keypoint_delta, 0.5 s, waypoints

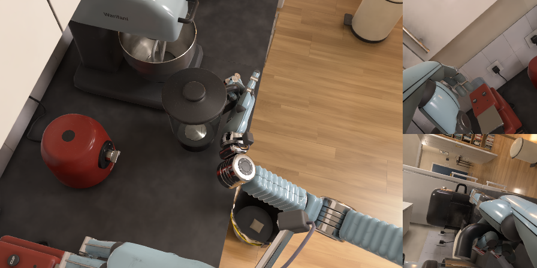R 69 764 530, -69 -35 64, 57 29 77, 0, tips 58 137 65, 23 60 62, 5 80 78, -13 76 71, -31 81 81. L -65 487 42, 0 100 0, 97 0 -25, 108, tips 16 -23 126, 25 -155 127, 6 -155 127, -11 -156 122, -28 -156 103. Camera 1847, 2 90 43, 100 -2 0

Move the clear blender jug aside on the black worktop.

R505515510502501503502502502t499500500i500502500m500500500r500500500l500500501 L501499499
